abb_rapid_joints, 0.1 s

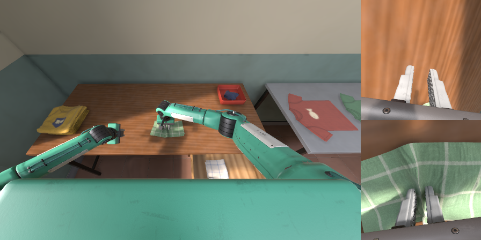R joints 58 -2 -88 59 61 -76 -115, 587 96 797, 0 0 -100, 2 100 0, 14. L joints 9 63 -40 117 27 -57 -38, 506 367 865, 53 0 -85, 85 0 53, 22. Torso joints 756. Base. Head 0 54. Camera 128 3 1537, 58 0 -81, 0 -100 0
T_ROB_R: MoveAbsJ [58.0,-1.7,-88.2,58.7,60.9,-76.0,-115.3], vmax, fine, tool0;
T_ROB_R: g_MoveTo 14.4;
T_ROB_L: MoveAbsJ [9.4,62.5,-40.2,116.7,26.9,-57.0,-37.8], vmax, fine, tool0;
T_ROB_L: g_MoveTo 21.8;
Set_torso [756.5];
Set_base [0.0,0.0,0.0];
Set_head [0.0,54.3];

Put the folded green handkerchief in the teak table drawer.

T_ROB_R: MoveAbsJ [58.0,-1.7,-88.2,58.6,60.9,-76.1,-115.3], vmax, fine, tool0;
T_ROB_R: g_MoveTo 8.4;
Set_base [0.0,0.1,0.0];
